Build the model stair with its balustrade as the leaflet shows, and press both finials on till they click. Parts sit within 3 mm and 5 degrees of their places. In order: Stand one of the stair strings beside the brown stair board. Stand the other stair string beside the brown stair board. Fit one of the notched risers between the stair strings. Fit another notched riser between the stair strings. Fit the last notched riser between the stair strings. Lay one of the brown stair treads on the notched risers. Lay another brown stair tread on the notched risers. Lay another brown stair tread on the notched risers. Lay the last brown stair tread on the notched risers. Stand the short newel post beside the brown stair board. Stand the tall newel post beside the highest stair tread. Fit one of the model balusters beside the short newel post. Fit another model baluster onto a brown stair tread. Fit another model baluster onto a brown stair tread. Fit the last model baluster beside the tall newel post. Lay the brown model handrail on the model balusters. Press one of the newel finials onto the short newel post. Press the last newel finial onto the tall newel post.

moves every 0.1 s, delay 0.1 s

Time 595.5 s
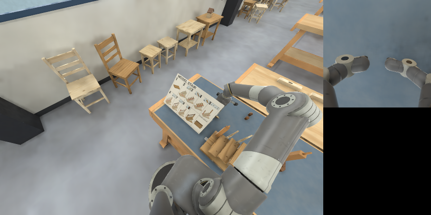C557 R634707393520596519431528433024t500476658i530625657m500523660r470622659e613583301

R517501514
R514500511
R509499507
R504494503
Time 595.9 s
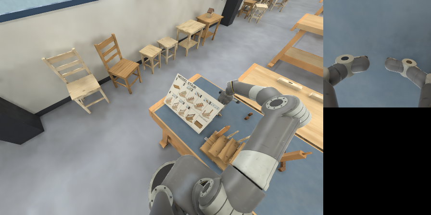C557 R641708398520596519431527433024t500476658i530625657m500523660r470622659e613589303

R499491500
R498488499
R498489498
hold
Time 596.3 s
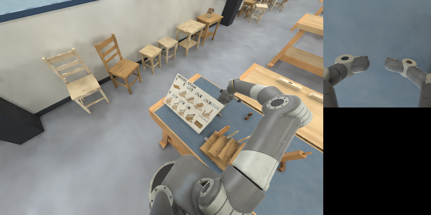C557 R641704398520596519431528433024t500476658i530625657m500523660r470622659e613585302

R500498499
R500500500
hold
hold
R499500500500503500500
